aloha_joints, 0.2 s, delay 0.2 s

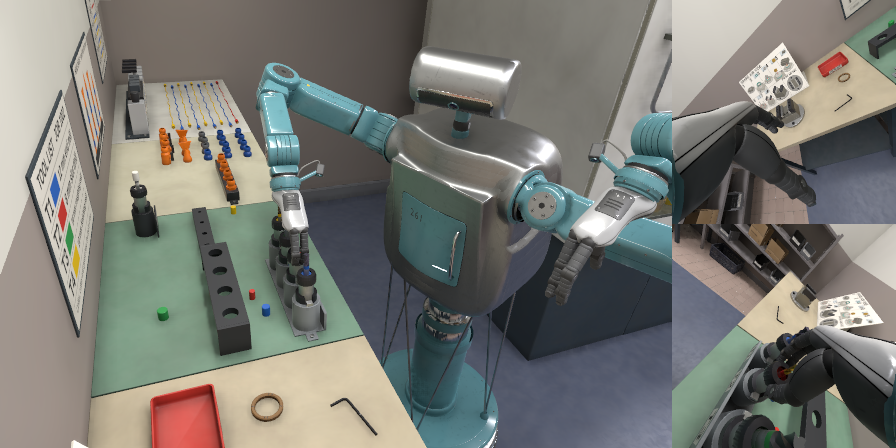R joints 133 44 -119 116 108 -39 1, 473 -100 989, 0 -1 -100, 45 89 -1, 34, tips 15 23 124, 23 72 125, 6 72 125. L joints 36 90 34 120 102 -109 32, 338 412 1180, 0 0 -100, -100 0 0, 96, tips 15 12 123, 21 -106 124, 4 -106 125. Torso joints 234. Base. Camera 980 618 1604, -56 -65 -52, -77 63 4
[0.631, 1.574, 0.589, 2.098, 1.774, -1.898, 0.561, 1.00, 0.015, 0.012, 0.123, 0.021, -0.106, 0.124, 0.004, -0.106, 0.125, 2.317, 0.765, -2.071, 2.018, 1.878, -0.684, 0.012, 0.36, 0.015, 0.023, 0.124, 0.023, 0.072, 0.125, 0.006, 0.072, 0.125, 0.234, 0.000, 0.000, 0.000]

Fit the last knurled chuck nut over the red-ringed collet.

[0.632, 1.580, 0.590, 2.095, 1.778, -1.896, 0.561, 1.00, 0.015, 0.012, 0.123, 0.021, -0.106, 0.124, 0.004, -0.106, 0.125, 2.411, 0.679, -2.107, 2.205, 1.299, -0.870, 1.173, 0.20, 0.017, 0.041, 0.120, 0.022, 0.062, 0.123, 0.006, 0.064, 0.123, 0.233, 0.000, 0.000, 0.000]
